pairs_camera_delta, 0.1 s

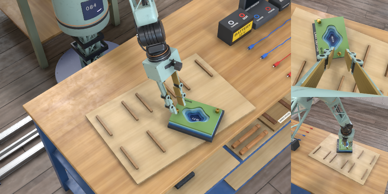R 123 28 1741, 30 75 58, -66 61 -44, 40. Camera 1500, -5 -62 -78

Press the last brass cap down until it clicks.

position x=-8 y=-32 z=-26 rotation rx=+0.1 ry=-0.1 rz=+0.0
